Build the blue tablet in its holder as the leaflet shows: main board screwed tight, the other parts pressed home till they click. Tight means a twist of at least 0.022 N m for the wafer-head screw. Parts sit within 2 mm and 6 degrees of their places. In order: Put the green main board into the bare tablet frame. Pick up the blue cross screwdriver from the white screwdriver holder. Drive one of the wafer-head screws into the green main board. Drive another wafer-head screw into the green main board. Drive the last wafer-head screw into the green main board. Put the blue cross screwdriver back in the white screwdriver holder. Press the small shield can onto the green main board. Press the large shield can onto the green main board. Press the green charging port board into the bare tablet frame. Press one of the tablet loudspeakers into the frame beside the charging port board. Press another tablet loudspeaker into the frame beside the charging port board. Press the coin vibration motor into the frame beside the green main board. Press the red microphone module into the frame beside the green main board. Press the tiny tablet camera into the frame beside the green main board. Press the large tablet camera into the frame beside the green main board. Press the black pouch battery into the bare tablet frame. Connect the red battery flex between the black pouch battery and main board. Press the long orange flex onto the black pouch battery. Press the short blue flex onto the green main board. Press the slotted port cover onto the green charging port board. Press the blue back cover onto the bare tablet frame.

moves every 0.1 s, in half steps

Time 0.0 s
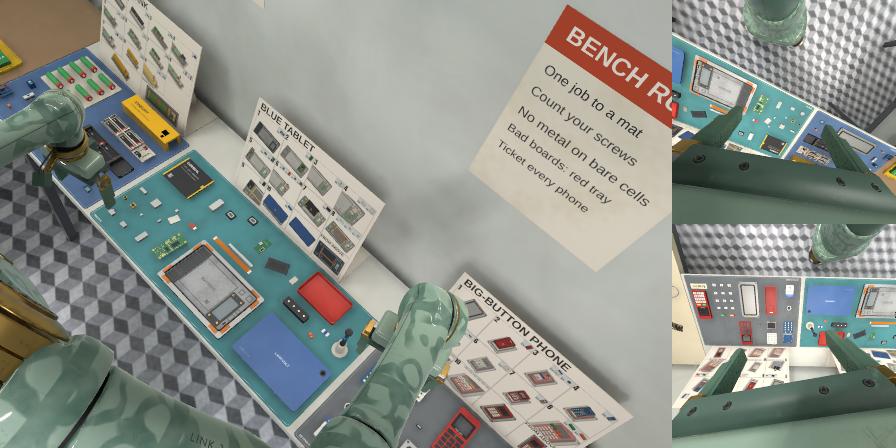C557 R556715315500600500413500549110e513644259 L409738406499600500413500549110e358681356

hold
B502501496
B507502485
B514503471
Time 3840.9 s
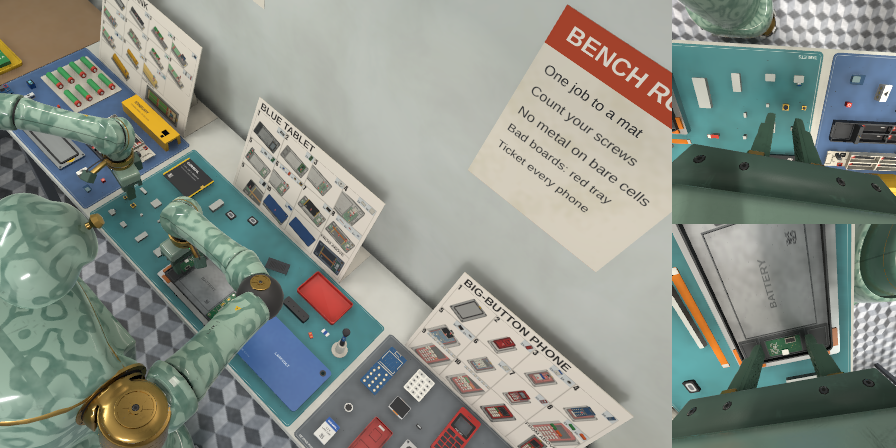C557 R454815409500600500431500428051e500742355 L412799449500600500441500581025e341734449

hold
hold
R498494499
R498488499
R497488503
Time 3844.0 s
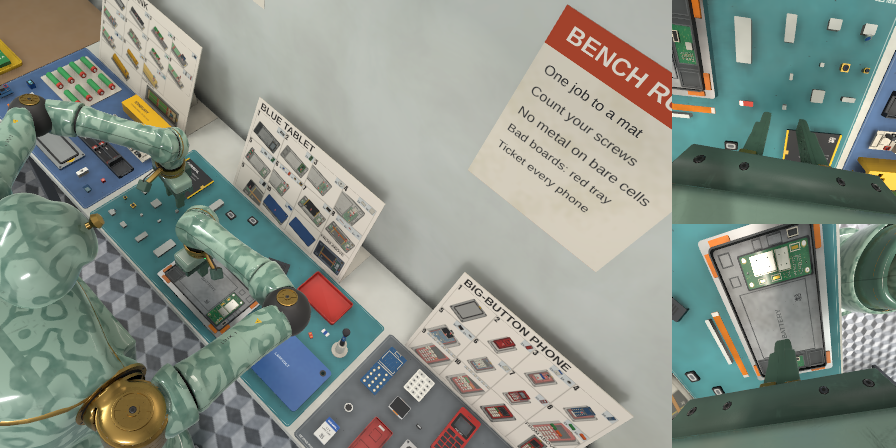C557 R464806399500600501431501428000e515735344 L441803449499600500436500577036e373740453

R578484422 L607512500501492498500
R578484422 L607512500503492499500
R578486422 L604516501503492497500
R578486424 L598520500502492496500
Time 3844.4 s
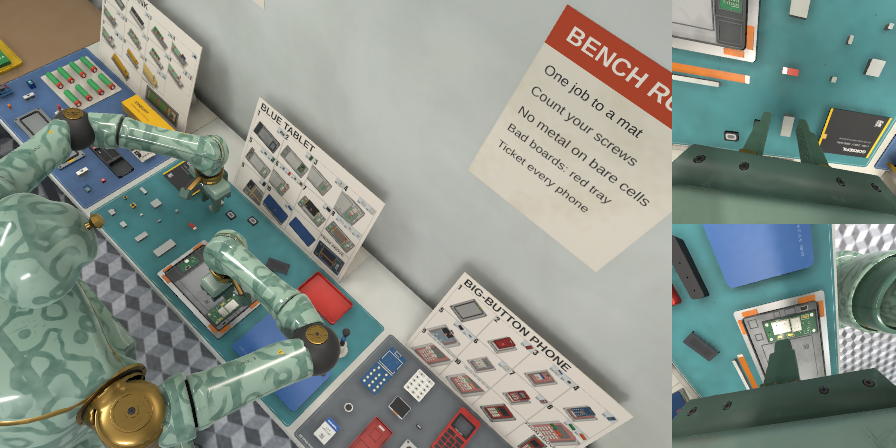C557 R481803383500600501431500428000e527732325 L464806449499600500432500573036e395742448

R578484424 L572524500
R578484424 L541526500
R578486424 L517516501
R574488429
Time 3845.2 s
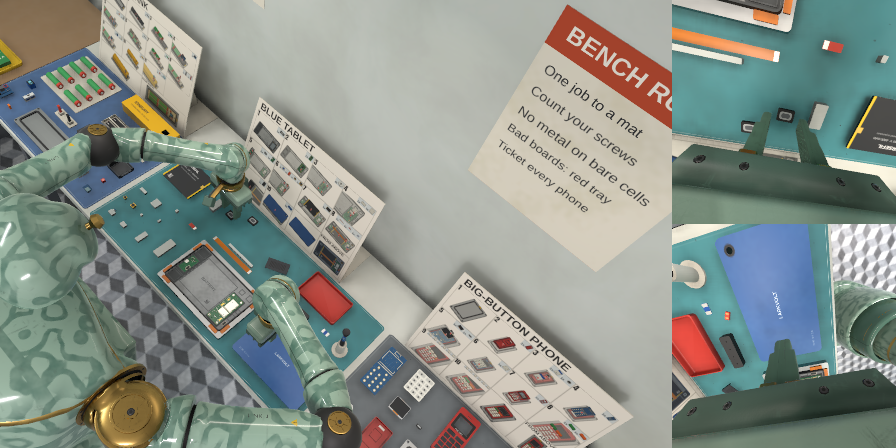C557 R508800357500600500431500428000e534729291 L477812449500600500430500571036e406745442

hold
hold
hold
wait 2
L500506500
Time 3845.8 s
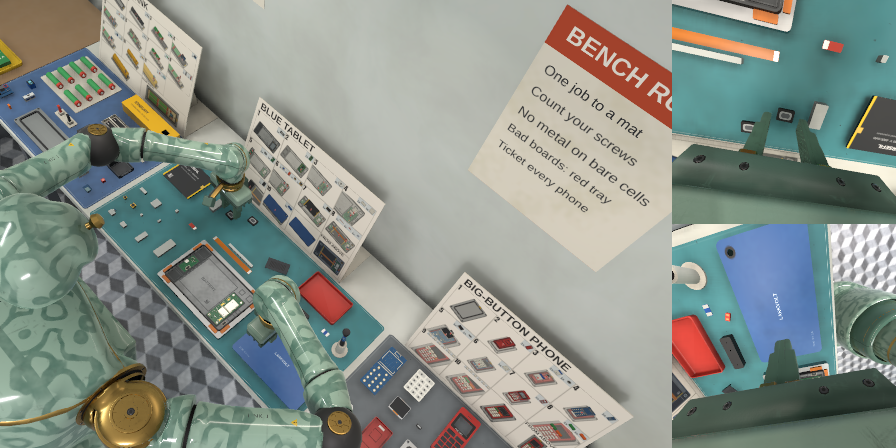C557 R508800357500600500431500428000e534729291 L477812449500600500430500571036e406745442

L499514502
L497522501
L497526501
L498522499
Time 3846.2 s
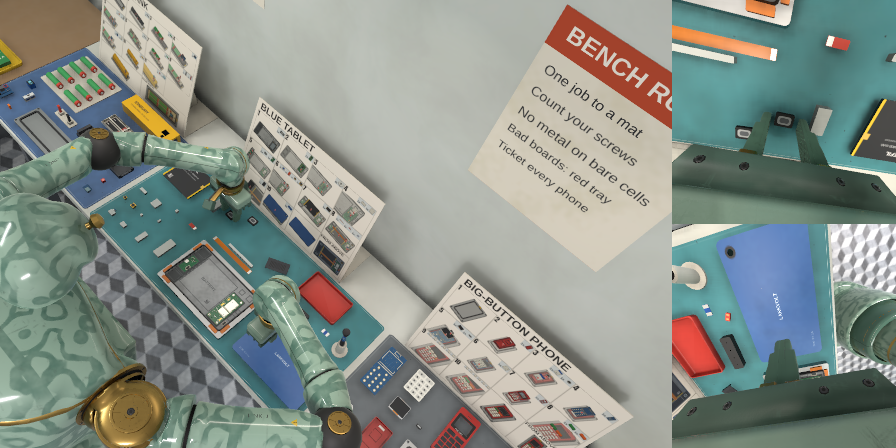C557 R508799357500600500431500428000e534729291 L477817450500600500429500571036e406748441

L500514500
L500506500
hold
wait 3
L498498499
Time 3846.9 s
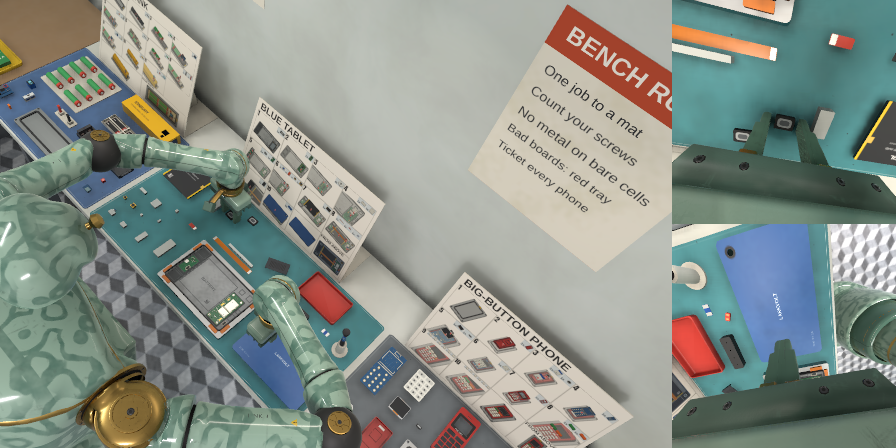C557 R508800357500600500431500428000e534729291 L477818450500600500429500571036e406749440

L498494499
hold
hold
hold
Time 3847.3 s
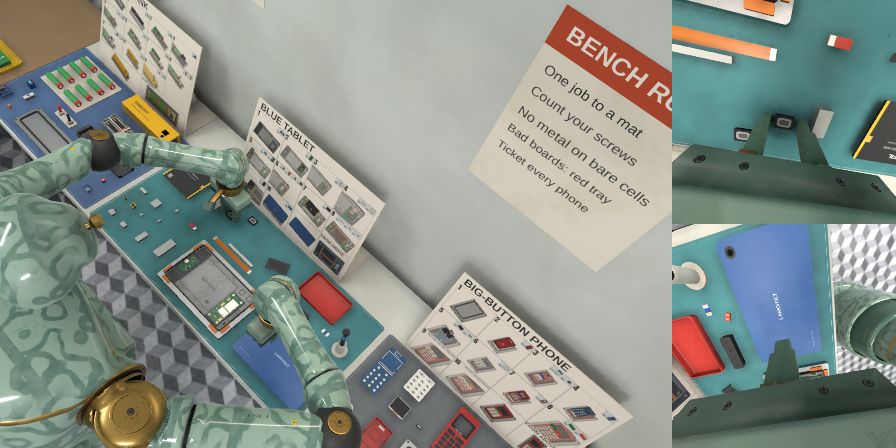C557 R508799357500600500431500428000e534729291 L477817450500600500430500571036e406748441

L500498500500500500485
hold
hold
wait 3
L499494497
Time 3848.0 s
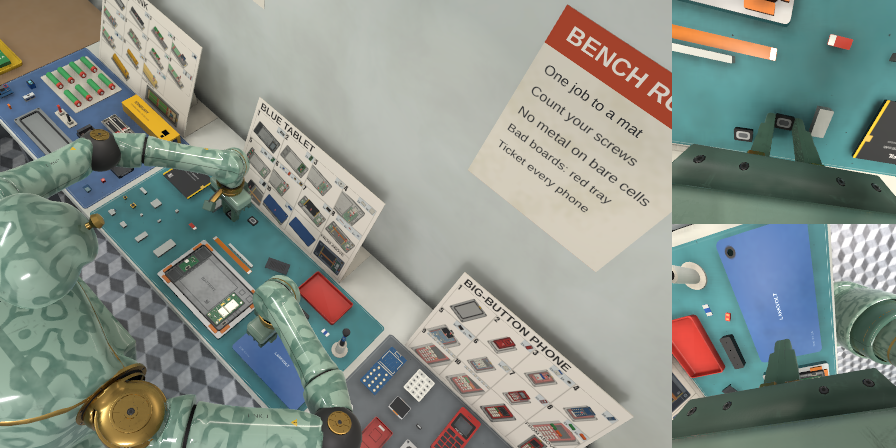C557 R508800357500600500431500428000e534729291 L477817450500600500430500571025e406748441

L499486497
L495470491
L490458478
L479458452
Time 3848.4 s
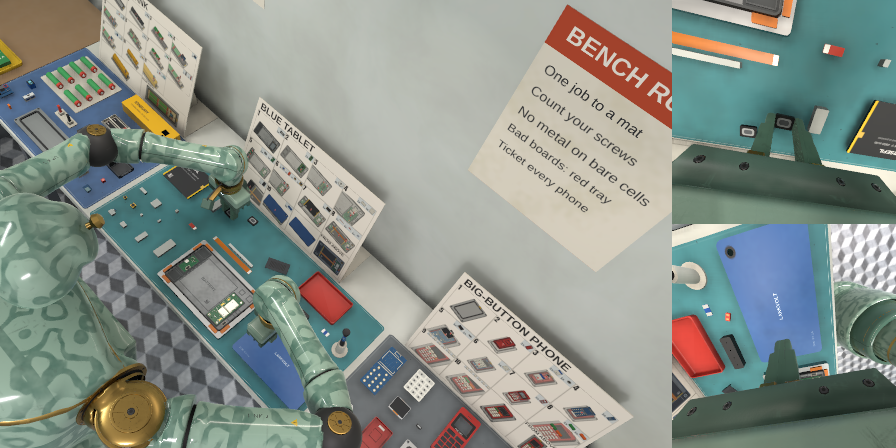C557 R508800357500600500431500428000e534729291 L476812448501600500430500571025e404746443

L468468428499498502500
L459482413499496502500
L459494407
L461506407
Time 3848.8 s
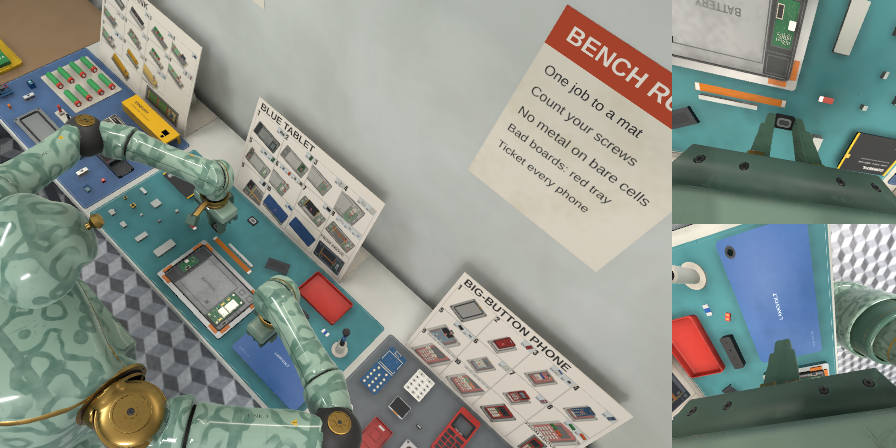C557 R508800357500600500431500428000e534729291 L469807431501600501428500570025e398743446

L462514415499498502500
L472522438
L483524463
L494516484
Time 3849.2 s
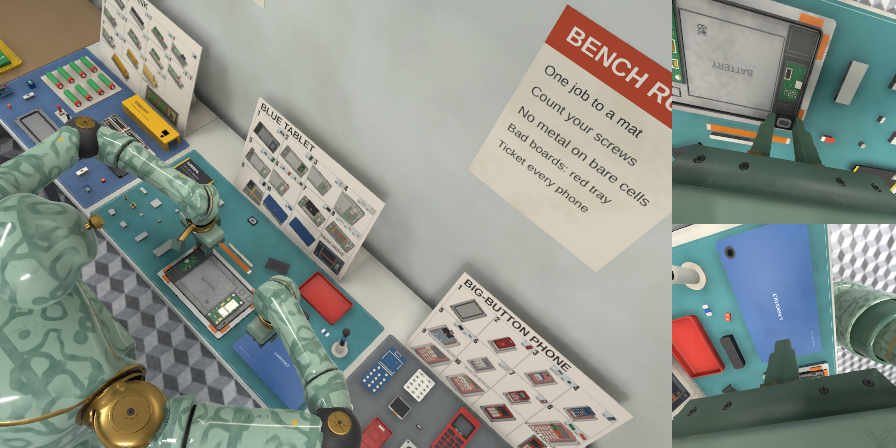C557 R508800357500600500431500428000e534729291 L463811418500600501428500569025e397745446

hold
hold
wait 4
L500502500
L500504500
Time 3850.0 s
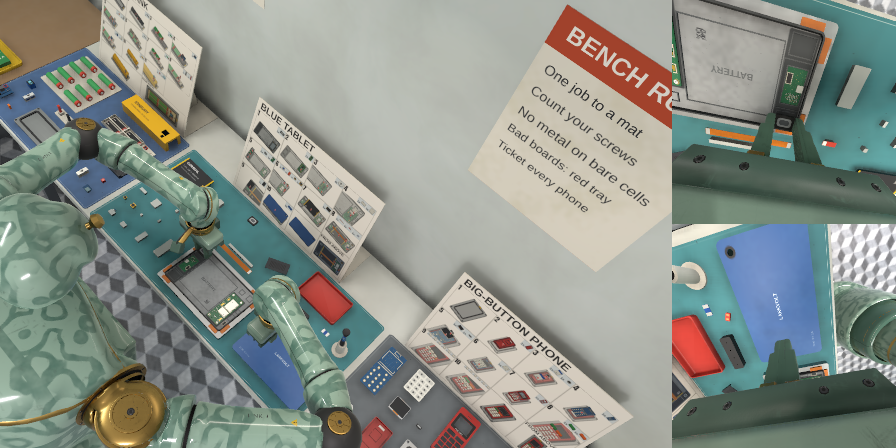C557 R508799357500600500431500428000e534729291 L463812417500600500428500569025e397746446

L498506499498498499500
L498504499499498497514
L500502500501500498506
L500500500
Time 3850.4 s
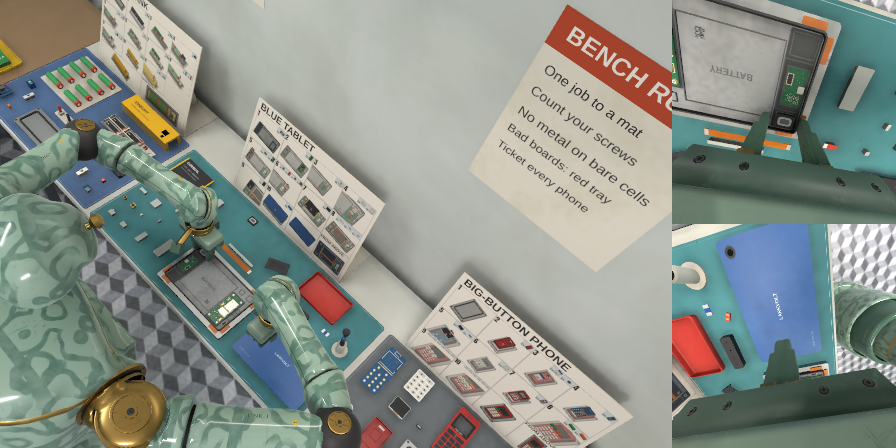C557 R508799357500600500431500428000e534729291 L463813417501600500427501569031e397746446

hold
hold
L498498499
L497496501
L491496507
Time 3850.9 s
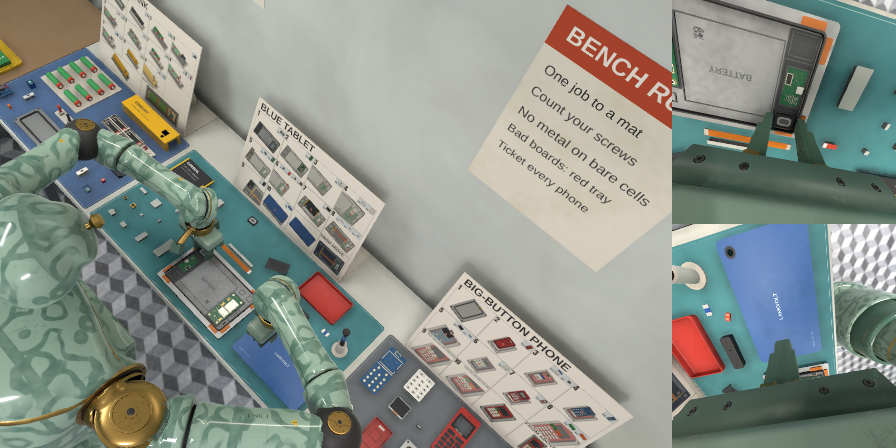C557 R508800357500600500431500428000e534729291 L463813417501600500427500569031e397746446

L486498513
L482500516
L484500513
L490502509
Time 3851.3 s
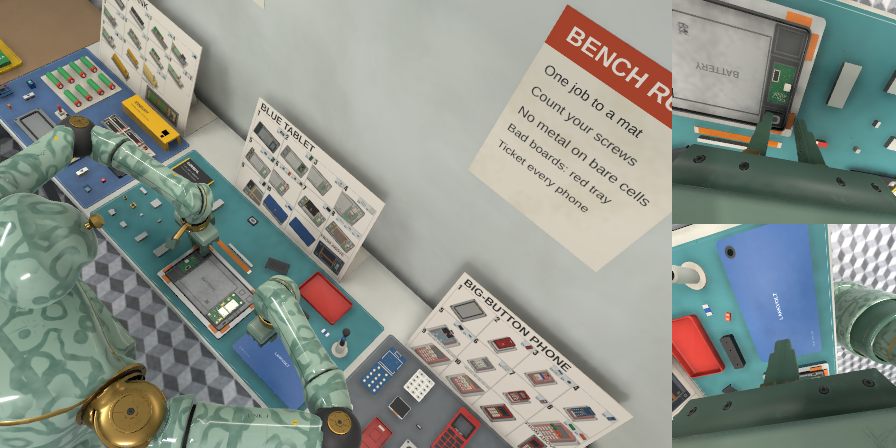C557 R508799357500600500431500428000e534729291 L460813420501600500427501569031e393746447

L497504503
L500506500
hold
L498504499
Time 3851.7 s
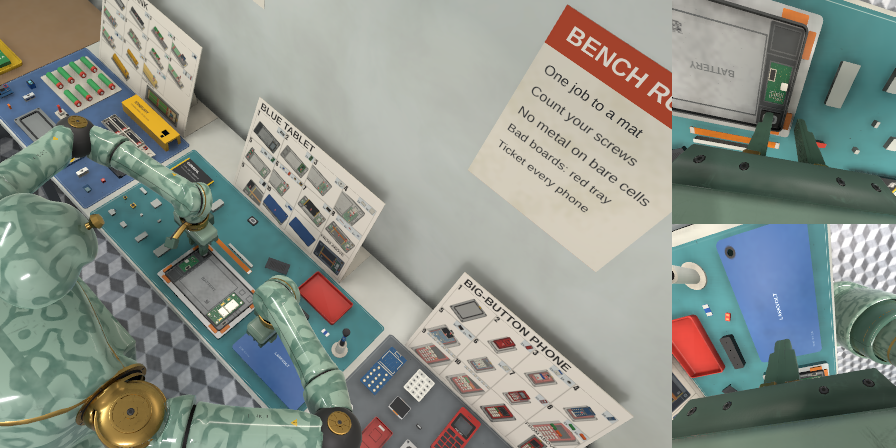C557 R508799357500600500431500428000e534729291 L459814421501600500427501569031e393746447

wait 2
L498496499
L502488501499500502505
L515474511
L531464524
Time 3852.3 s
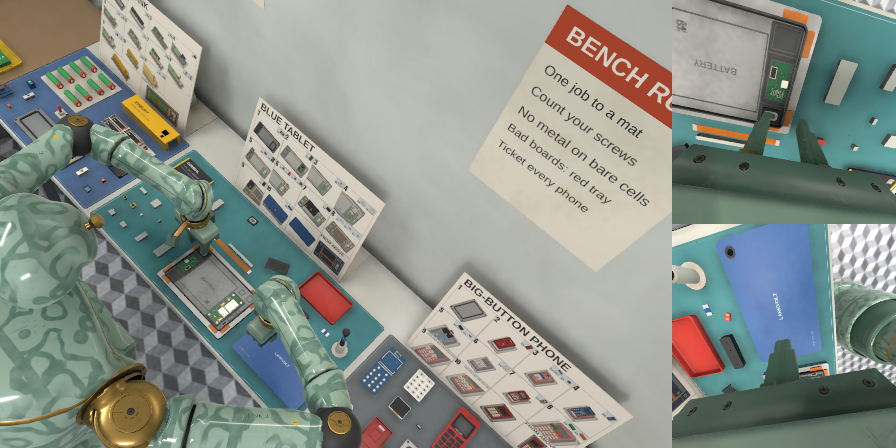C557 R508800357500600500431500428000e534729291 L460812421500600500427500569036e394745448

L555472540500498500500
L575484558500496500500
L586494565502496501500
L587498567503496499500
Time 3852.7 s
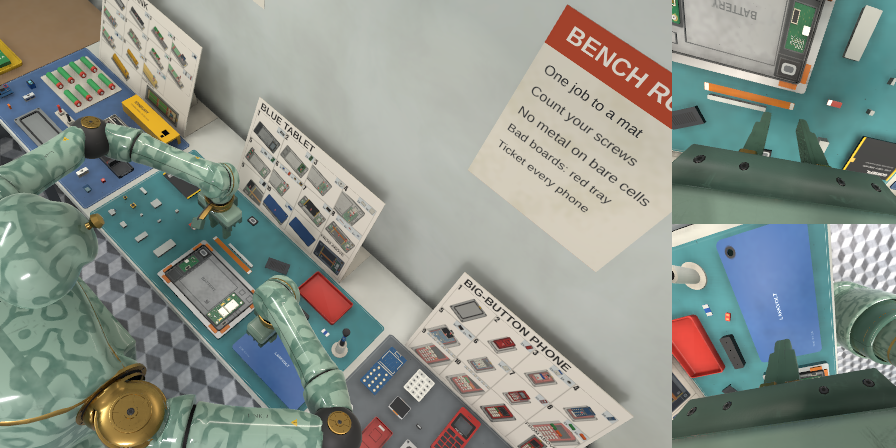C557 R508800357500600500431500428000e534729291 L474807433499600499426500567036e404742444

L587502565
L582506563501496498500
L559516545
L535524526
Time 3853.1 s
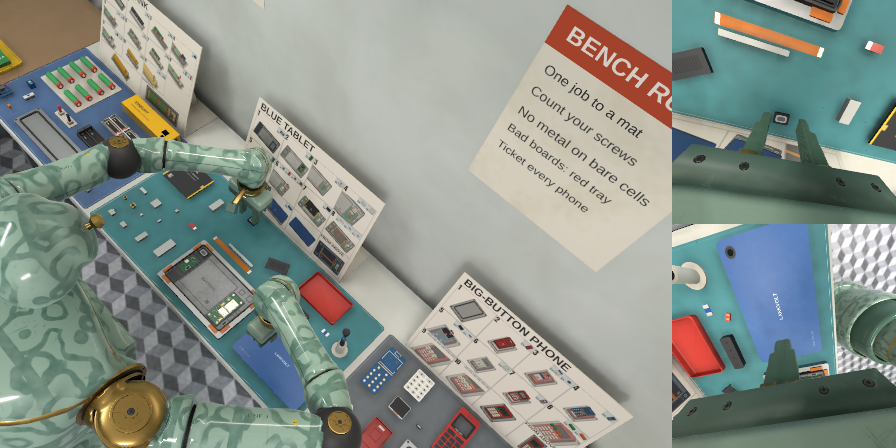C557 R508800357500600500431500428000e534729291 L490809445499600499424500565036e420743432

L514518513503500497500
hold
L501500503
hold
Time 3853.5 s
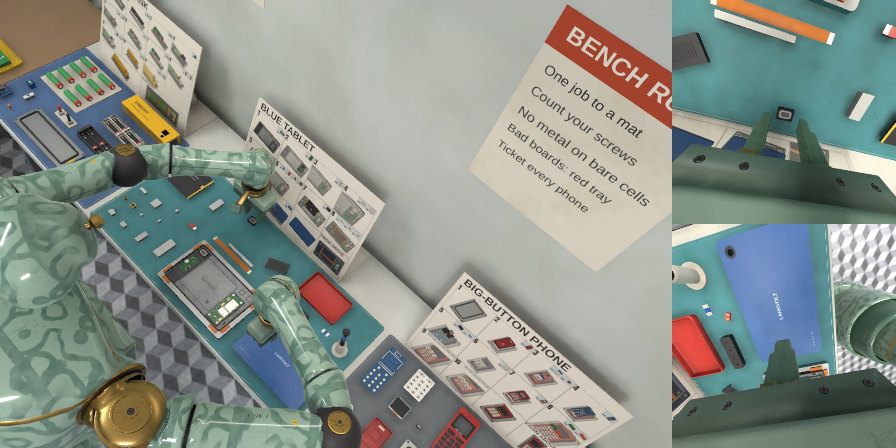C557 R508799357500600500431500428000e534729291 L492812446500600500424500565036e423744429

hold
hold
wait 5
L498506499
L496514498
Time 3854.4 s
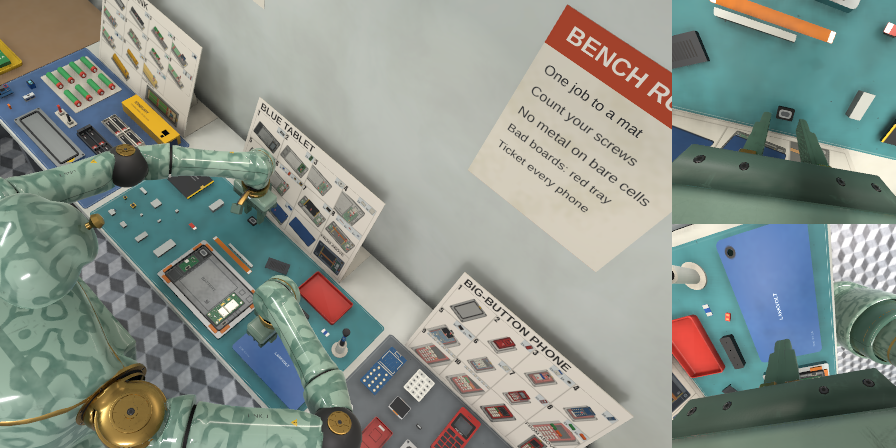C557 R508799357500600500431500428000e534729291 L492812447500600500424500565036e423744429

L497524497
L496526498
L496522498500502500500
L498514499
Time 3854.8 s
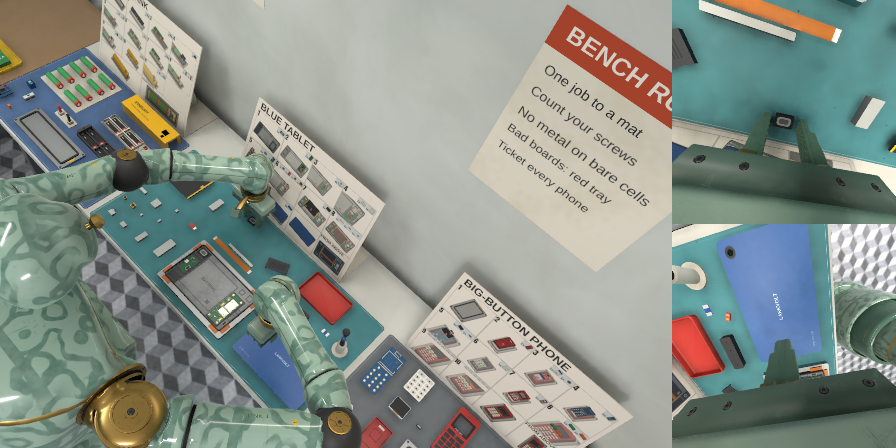C557 R508800357500600500431500428000e534729291 L491817446500600500424500566036e423747428

L501508498
L501502498
hold
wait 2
L501498498
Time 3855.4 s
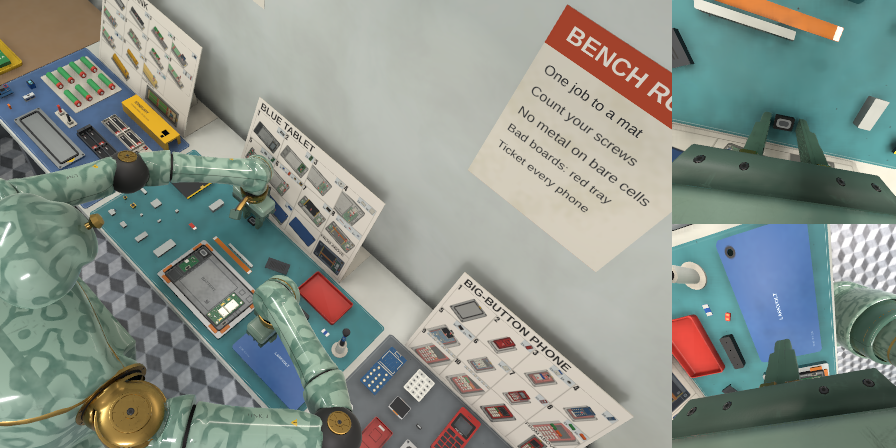C557 R508799357500600500431500428000e534729291 L491818446500600500425500566036e423747427

L501494498
hold
hold
hold
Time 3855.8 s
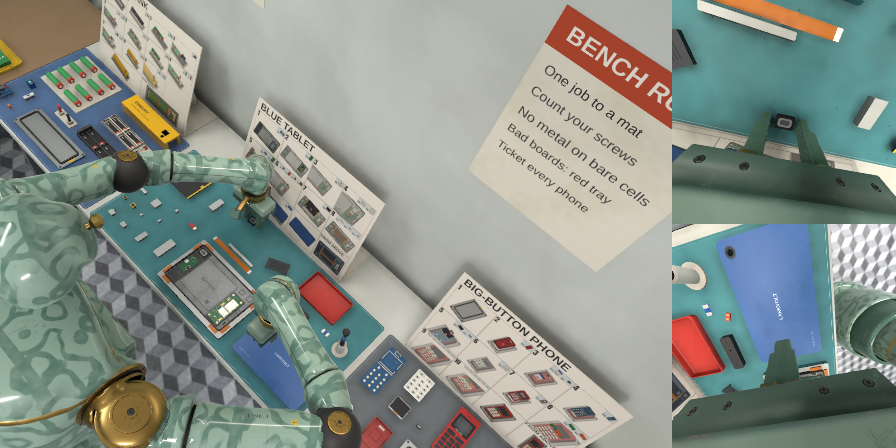C557 R508799357500600500431500428000e534729291 L492817446500600500425500566036e423747427

L498498499500500500485
hold
hold
hold
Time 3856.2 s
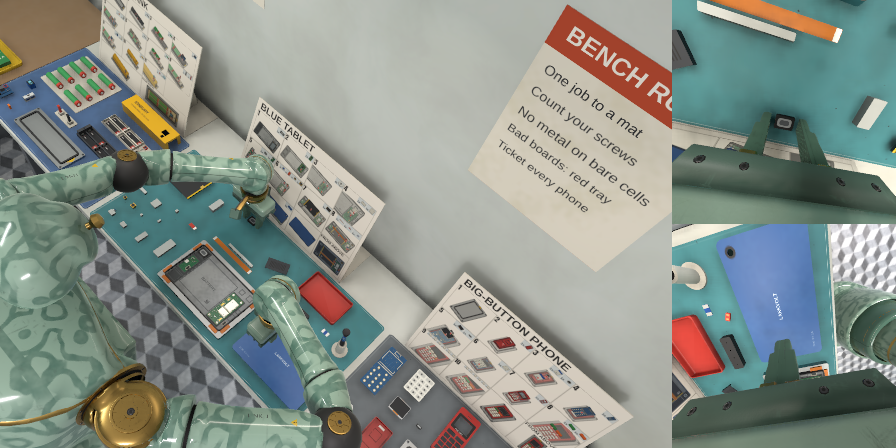C557 R508799357500600500431500428000e534729291 L491817446500600500425500566032e423747427

L500500500
hold
hold
hold
L498494499
